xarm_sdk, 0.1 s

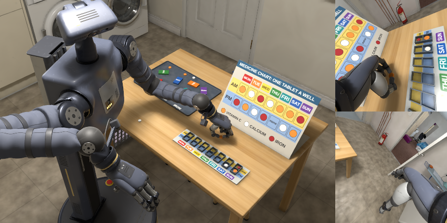R 383 -379 390, 0 0 -100, 100 0 0, 96, tips 15 -12 123, 21 106 124, 4 106 125, -13 107 122, -28 104 102. L 514 258 38, -1 1 -100, -98 -22 0, 5, tips 18 -33 106, 18 -60 108, 7 -44 66, -10 -41 59, -21 -40 54. Base. Camera 661 -912 1236, -24 70 -67, 95 33 0
right.set_servo_cartesian([382.6, -379.3, 390.0, -180.0, 0.0, 90.0])
right.set_gripper_position(850)
right.move_thumb(14.9, -12.0, 123.1)
right.move_index(21.1, 105.6, 124.2)
right.move_middle(3.9, 106.3, 125.3)
right.move_ring(-12.6, 106.7, 121.6)
right.move_little(-28.2, 104.4, 102.2)
left.set_servo_cartesian([514.0, 257.5, 37.7, 179.8, 0.5, -77.4])
left.set_gripper_position(40)
left.move_thumb(18.0, -32.7, 106.0)
left.move_index(18.1, -60.2, 107.6)
left.move_middle(6.5, -44.3, 66.3)
left.move_ring(-9.7, -40.7, 59.3)
left.move_little(-21.5, -40.2, 53.8)
base.move(0.0, 0.0, 0.0)

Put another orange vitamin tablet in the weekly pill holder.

left.set_servo_cartesian([553.7, 213.9, 37.6, 180.0, 0.0, -82.4])
left.set_gripper_position(9)
left.move_thumb(18.2, -34.2, 105.6)
left.move_index(18.5, -57.0, 106.2)
left.move_middle(6.6, -44.3, 66.2)
left.move_ring(-9.8, -40.8, 59.2)
left.move_little(-21.0, -40.2, 54.5)
